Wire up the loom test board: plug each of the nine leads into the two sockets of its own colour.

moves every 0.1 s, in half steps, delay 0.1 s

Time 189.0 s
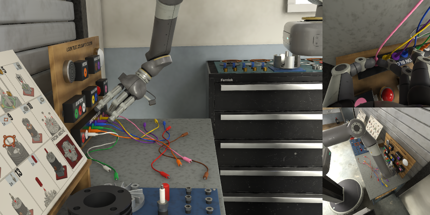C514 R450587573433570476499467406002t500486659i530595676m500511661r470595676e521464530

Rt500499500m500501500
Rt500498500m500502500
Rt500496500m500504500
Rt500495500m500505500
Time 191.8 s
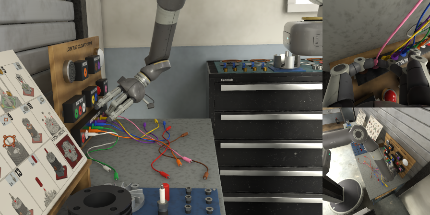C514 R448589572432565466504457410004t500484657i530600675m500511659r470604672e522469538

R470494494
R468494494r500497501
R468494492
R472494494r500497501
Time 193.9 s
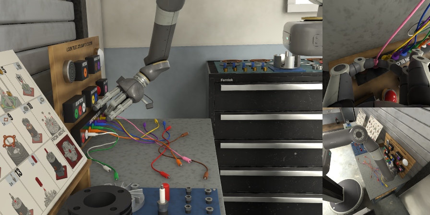C514 R447589572431564466505457410004t500484657i530604673m500511659r470596676e522469538

R498496494t500498500m500501500
R498496494t500497500i500499500m500503500
Rt500497500i500499501m500503500r500501500
Rt500497500i500501500m500504500r500505498
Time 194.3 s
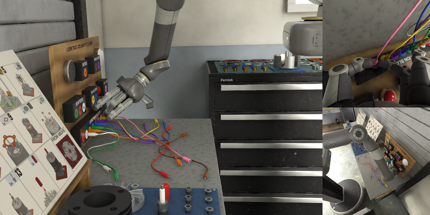C514 R447588572432564466505457410010t500480658i530603673m500513659r470595677e522468537

Ri500500501r500506497
R498498498t500498500i500502499
Rt500499500r500505497
Rt500501500i500503498r500507496
R500498500
Rr500508496
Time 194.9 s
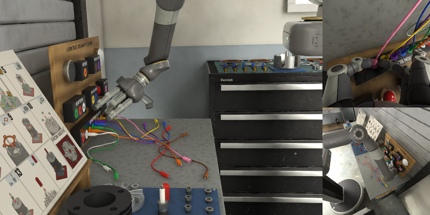C514 R447588572432564466505458410014t500479658i530606672m500516660r470597676e522469537

Rr500508495
Ri500499501r500508495
R504492500r500509495
R510486502i500499501r500508496
R520474506i500501500
R534460510i500502499m500501500r500509495
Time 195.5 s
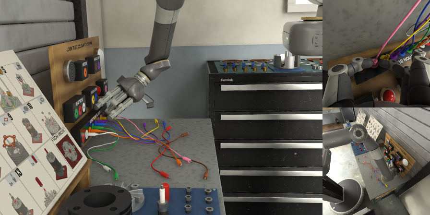C514 R449587572432565466505458409014t500479658i530605672m500516660r470598675e522466537

R544456511492512498500i500510493r500514492
R550468503486530492500i500511492m500502500r500518488
R544478495478548488500i500509493
R538482492472562486500i500509493r500511491e512440470
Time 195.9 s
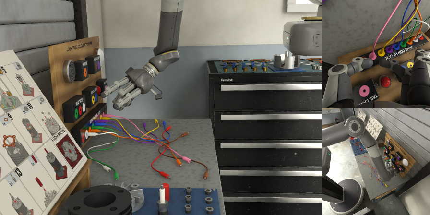C514 R458579573429565473489452413015t500479658i530613666m500518660r470615665e525453535

R534488492468570486500i500510492r500506495e512446464
R532496490468572488500r500504496e512452466
R530500490468574492500i500504496r500503498e512458472
R528502492466574496500e512464478
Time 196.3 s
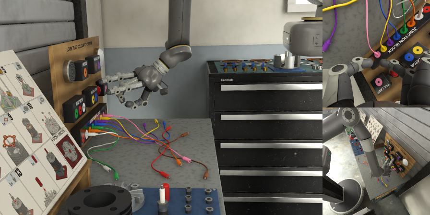C514 R465577572427568496444437446016t500479658i530623658m500518660r470623658e527442528

R526504492464574500500i500502498e510472480
R526506490464574502500i500503497
R524504490468574504500i500503497
R522506492470574506500i500504496
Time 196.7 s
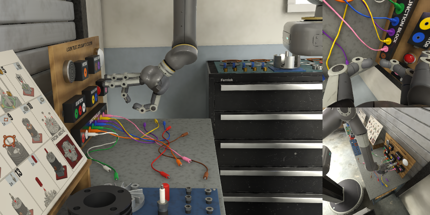C514 R472578571431570519429430503016t500479658i530621660m500518660r470625657e529436524

R520506492472574508500
R520506492476574508500i500503497e499496438
R518506492480574506500e495508416
R516506492484574506500e495516398
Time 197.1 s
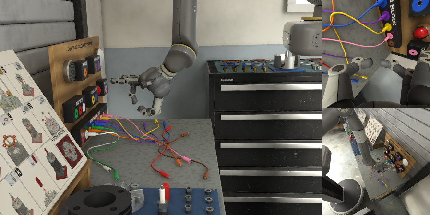C514 R477579569444573540451432555016t500479658i530620661m500519660r470625657e529435512

R512506494490564504500i500503497e497526392
R510506496496550500500i500503497e501534388
R508502498500540498500e506548378
R506504498502536498500i500506494e510570366
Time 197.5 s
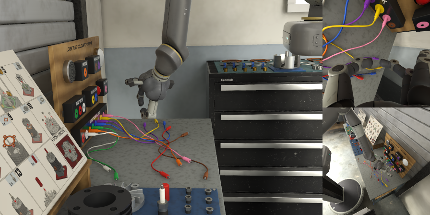C514 R481581569464576555483437576016t500479658i530618663m500519660r470625657e529441490

R504502498502532500500
R500502498500526500500
R498498498502524502500e540636365
R498498496502524502500
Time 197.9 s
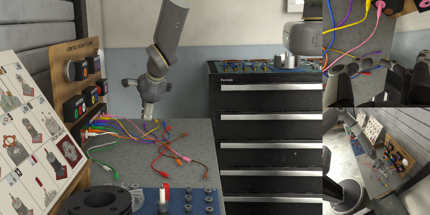C514 R482582568478576561501438579016t500479658i530619662m500519660r470625657e535464462

R504500498502524502500i500506495
R506504500502528502500i500503497
R510506500502542506500i500503497
R514506498502554508500i500503497
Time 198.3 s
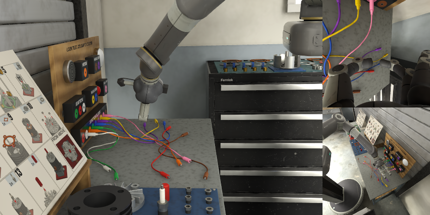C514 R483582567490576565520438576016t500479658i530622660m500519660r470625657e541486451

R516508496502562514500
R518510498504568522500
R520512498506574530500e494548520
R524514496508578536500e494538520
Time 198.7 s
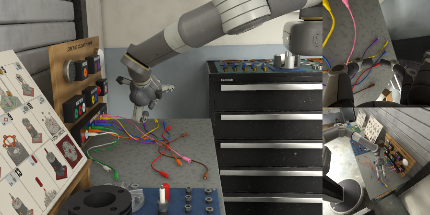C514 R487584567512574566562443553016t500479658i530624657m500519660r470625657e542501453

R524512496509576540500e496534518
R526512498513574540500e494520516
R526514496514570538500e488502516
R524514496514564534500e490498512
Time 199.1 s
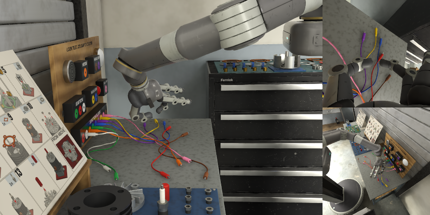C514 R493586565526574562594465502016t500479658i530624657m500519660r470625657e541506456

R522512496514554530500e496508508
R520510498512542522500e498506506
R518508498508528514500
R514506498502516506500
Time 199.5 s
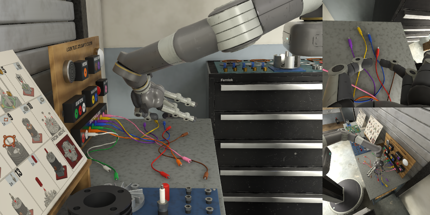C514 R498589565533575557592486464016t500479658i530624657m500519660r470625657e540507457

R510504498500506502500
R504502498500502500500
hold
hold
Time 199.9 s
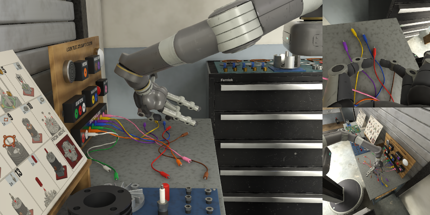C514 R500590564535575556591488459016t500479658i530624657m500519660r470625657e540507457

hold
R504504510e496496504
R508510518e492494508
R512516526500498500500e492502512
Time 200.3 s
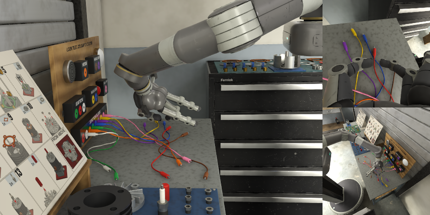C514 R500591566535575556591488459016t500479658i530624657m500519660r470625657e539507458

R514520528e494508512
R514522526e494510514
R508522520e492504514
R504524512e494502510
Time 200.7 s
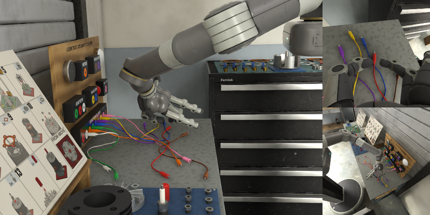C514 R503595571535575557591488460016t500479658i530624657m500519660r470625657e538508461

R504524506
R502516504
R502510502t500504500m500496500e496494504
R500506500t500505500e496490502
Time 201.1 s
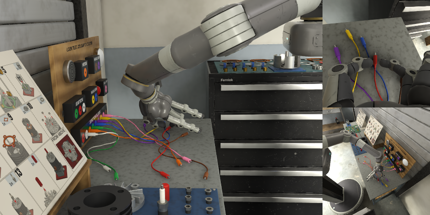C514 R504599573535575557591488460016t500479658i530624657m500518660r470625657e537509463

R500504500m500495500
R500502500t500504500m500495500
Rt500503500m500495500
R500502500t500503500m500495500
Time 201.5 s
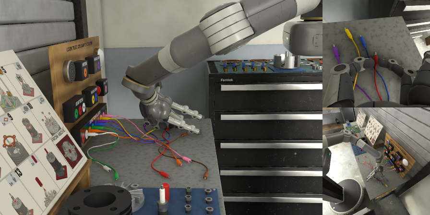C514 R504600573534575557591488460005t500484658i530624657m500513660r470625657e537509463

R500506500t500501500m500499500
Rt500507495i500497503m500487492r500498501
Rt500516489i500493506m500474481r500495504
R500500500t500522484m500465471r500492506
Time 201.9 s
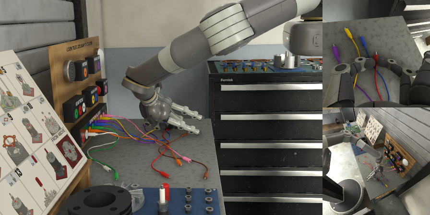C514 R504601573534575557591488460003t500485658i530624658m500512661r470623659e537509463

R500496500i500492506r500492506
R500490500t500523484i500492506m500464471r500492506
R500484500t500523483i500492506r500492506
R500478500i500492505r500492505
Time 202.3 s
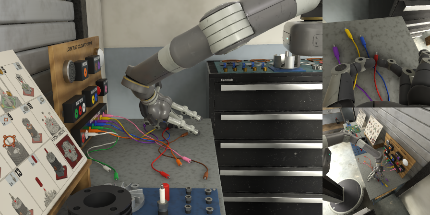C514 R504599573534575557591488460003t500485659i530614666m500511660r470615665e536508463

R502472500t500524482i500492505r500492505
R502474500i500492505r500492505
R500480500i500492505r500492505
R500488500t500525481i500492504r500492505
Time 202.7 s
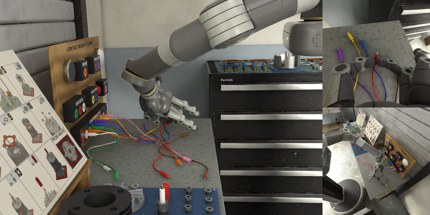C514 R504594573534575557591488460002t500485660i530605672m500510660r470605671e536504461

Rt500525480i500495502m500466472r500491504
hold
Rt500526478i500496502m500470478r500495502
Rt500524483m500471479
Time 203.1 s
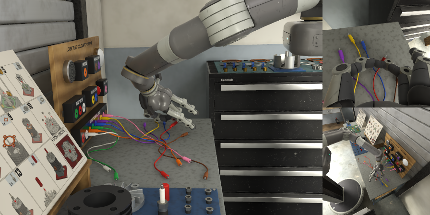C514 R504593573534575557591488460000t500487658i530598675m500504655r470596675e536504461

hold
hold
R502498494
R502496486500502500500t500518486i500506497m500478485r500507497
